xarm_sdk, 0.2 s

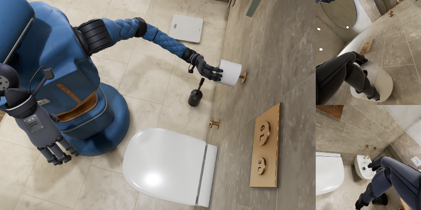R 431 28 590, 0 0 -100, 100 0 0, 96, tips 17 -13 122, 29 106 123, 6 107 125, -18 107 121. L 393 709 303, 78 62 10, -47 68 -57, 83, tips 16 6 124, 28 -92 125, 6 -97 125, -17 -92 122. Camera 681 200 1168, -32 18 -93, 50 86 -1
right.set_servo_cartesian([430.8, 28.3, 589.7, -179.9, 0.1, 90.0])
right.set_gripper_position(850)
right.move_thumb(16.8, -12.7, 121.9)
right.move_index(29.1, 105.9, 123.5)
right.move_middle(5.6, 107.0, 124.6)
right.move_ring(-18.0, 106.8, 121.1)
left.set_servo_cartesian([392.8, 709.5, 303.2, -80.2, 54.9, -43.6])
left.set_gripper_position(739)
left.move_thumb(16.0, 5.6, 123.9)
left.move_index(27.7, -91.5, 124.7)
left.move_middle(5.6, -97.2, 124.5)
left.move_ring(-16.6, -91.6, 121.6)

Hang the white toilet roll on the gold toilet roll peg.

right.set_servo_cartesian([430.8, 28.2, 589.7, -179.8, 0.1, 90.0])
left.set_servo_cartesian([406.5, 722.3, 296.1, -80.4, 55.0, -43.6])
left.set_gripper_position(605)
left.move_thumb(16.0, -16.7, 126.9)
left.move_index(29.7, -76.5, 124.7)
left.move_middle(3.6, -84.4, 123.6)
left.move_ring(-18.6, -89.4, 121.7)
